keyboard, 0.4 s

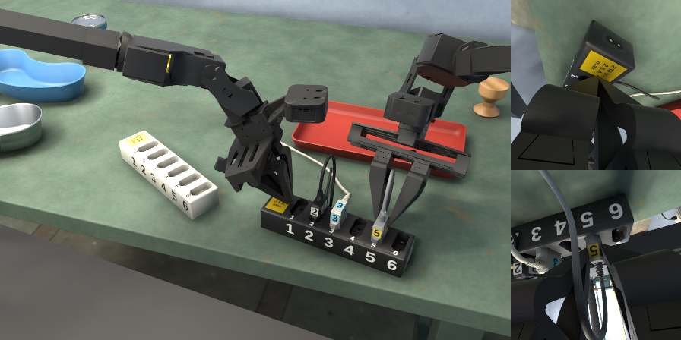R 155 465 484, -35 71 -61, 87 1 -49, 13. L 36 472 533, 47 87 -12, 23 1 97, 0. Camera 1322, -1 62 78, 100 2 0

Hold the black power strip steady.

R> f2 w1 z15
